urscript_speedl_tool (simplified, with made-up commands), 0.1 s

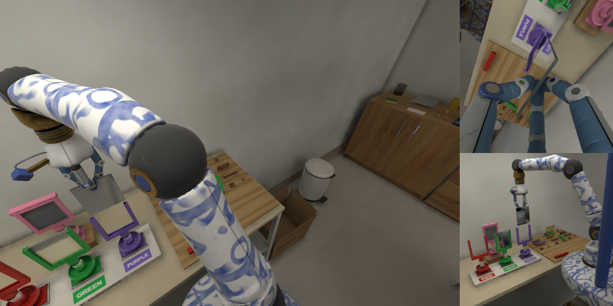R -358 391 341, 2 100 -1, -57 2 82, 1, tips 0 -10 146, 5 5 146, -6 5 145. Base. Camera 1618, 0 65 76, 100 0 0

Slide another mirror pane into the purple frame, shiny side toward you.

speedl(in_tool([0.008, 0.000, 0.033, 0.00, 0.00, 0.00]), a=5)
rq_move(255)
set_thumb([0.000, 0.000, 0.000])
set_index([0.000, 0.000, 0.000])
set_middle([0.000, 0.000, 0.000])
set_base([0.000, 0.000, 0.00])
